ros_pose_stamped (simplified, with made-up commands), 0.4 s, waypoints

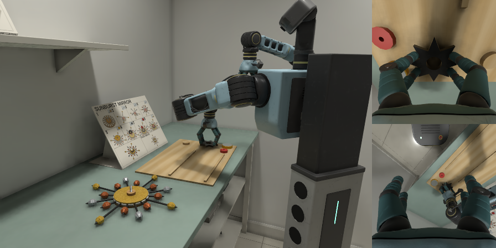R 323 39 334, 0 0 -100, 0 100 0, 112, tips 19 -66 131, 19 66 131, -19 66 131, -19 -66 131. L 515 134 38, 0 0 -100, 67 74 0, 56, tips 19 36 131, 19 -36 131, -19 -36 131, -19 36 131. Base. Camera -693 732 464, 91 -35 -24, -36 -93 1
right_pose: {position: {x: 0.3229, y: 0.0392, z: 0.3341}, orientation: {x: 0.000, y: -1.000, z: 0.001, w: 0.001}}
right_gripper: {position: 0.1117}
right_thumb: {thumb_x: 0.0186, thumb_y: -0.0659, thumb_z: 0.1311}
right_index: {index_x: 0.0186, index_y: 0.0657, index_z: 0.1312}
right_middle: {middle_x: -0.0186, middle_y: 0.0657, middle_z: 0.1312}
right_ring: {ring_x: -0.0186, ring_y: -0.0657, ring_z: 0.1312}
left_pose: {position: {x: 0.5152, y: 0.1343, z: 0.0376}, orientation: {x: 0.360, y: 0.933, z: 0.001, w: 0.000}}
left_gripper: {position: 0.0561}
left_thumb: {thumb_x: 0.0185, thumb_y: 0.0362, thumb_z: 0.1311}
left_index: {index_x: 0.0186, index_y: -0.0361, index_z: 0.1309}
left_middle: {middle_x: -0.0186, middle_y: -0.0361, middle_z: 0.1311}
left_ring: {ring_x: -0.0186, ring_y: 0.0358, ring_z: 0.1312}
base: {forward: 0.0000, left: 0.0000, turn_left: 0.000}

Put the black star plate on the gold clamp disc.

right_pose: {position: {x: 0.3227, y: 0.0391, z: 0.3342}, orientation: {x: 0.000, y: -1.000, z: 0.000, w: 0.001}}
left_pose: {position: {x: 0.4696, y: 0.1916, z: 0.0862}, orientation: {x: 0.360, y: 0.933, z: -0.002, w: 0.008}}
left_gripper: {position: 0.0415}
left_thumb: {thumb_x: 0.0186, thumb_y: 0.0306, thumb_z: 0.1306}
left_index: {index_x: 0.0186, index_y: -0.0270, index_z: 0.1301}
left_middle: {middle_x: -0.0186, middle_y: -0.0281, middle_z: 0.1305}
left_ring: {ring_x: -0.0186, ring_y: 0.0275, ring_z: 0.1305}
base: {forward: 0.0000, left: 0.0002, turn_left: 0.000}
